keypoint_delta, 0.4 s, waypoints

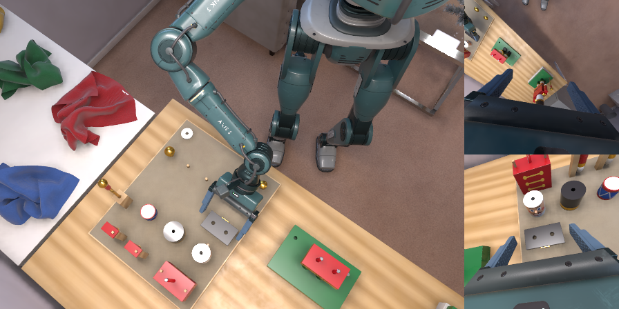R -30 948 159, -42 71 -57, -80 0 60, 106. L 486 451 123, 0 100 0, 99 0 -10, 110. Base. Camera 1767, 0 94 34, 100 0 0

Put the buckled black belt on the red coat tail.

R494518491 L500500500 B500500500
